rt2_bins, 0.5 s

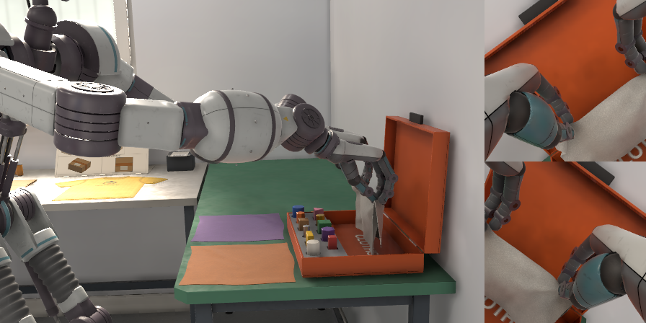R 915 159 152, 26 18 -95, 78 55 31, 0, tips 23 61 150, 30 76 153, 6 71 153. L 847 317 156, 31 8 -95, -91 -25 -32, 0, tips 23 -53 153, 30 -74 154, 5 -64 155. Camera 1138 -1027 461, -42 89 -18, 91 42 -4

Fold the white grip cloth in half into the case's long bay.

0 107 118 163 122 135 129 255 128 128 128 128 128 128 128 128 128 108 118 163 126 138 128 255 128 128 128 128 128 128 128 128 128
